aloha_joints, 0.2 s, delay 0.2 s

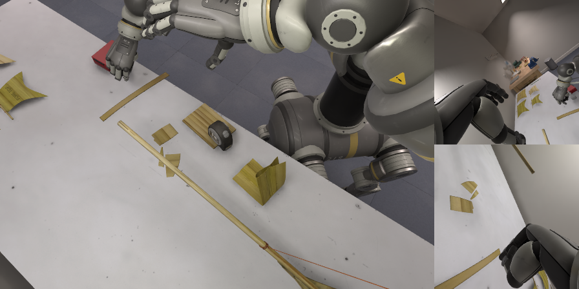R joints 83 22 -46 96 50 -73 -21, 739 -13 853, 27 -8 -96, 39 92 4, 0, tips 18 37 67, 14 40 105, 5 37 63, -8 34 56, -19 33 51. L joints 53 102 16 120 118 -50 3, 572 272 1206, 37 -26 -89, -74 50 -45, 66, tips 12 0 104, 18 -79 105, 4 -78 106, -11 -79 102, -23 -80 90. Torso joints 126. Camera 578 566 1466, -8 -48 -87, -99 14 1
[0.925, 1.781, 0.280, 2.101, 2.058, -0.881, 0.059, 0.82, 0.012, 0.000, 0.104, 0.018, -0.079, 0.105, 0.004, -0.078, 0.106, -0.011, -0.079, 0.102, -0.023, -0.080, 0.090, 1.441, 0.385, -0.804, 1.673, 0.876, -1.272, -0.374, 0.00, 0.018, 0.037, 0.067, 0.014, 0.040, 0.105, 0.005, 0.037, 0.063, -0.008, 0.034, 0.056, -0.019, 0.033, 0.051, 0.126]

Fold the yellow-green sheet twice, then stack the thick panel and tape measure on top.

[0.924, 1.781, 0.280, 2.101, 2.058, -0.880, 0.058, 0.82, 0.012, 0.000, 0.104, 0.018, -0.079, 0.105, 0.004, -0.078, 0.106, -0.011, -0.079, 0.102, -0.023, -0.080, 0.090, 1.413, 0.401, -0.804, 1.677, 0.872, -1.247, -0.388, 0.00, 0.018, 0.037, 0.068, 0.014, 0.040, 0.105, 0.005, 0.036, 0.063, -0.008, 0.034, 0.055, -0.019, 0.033, 0.051, 0.126]
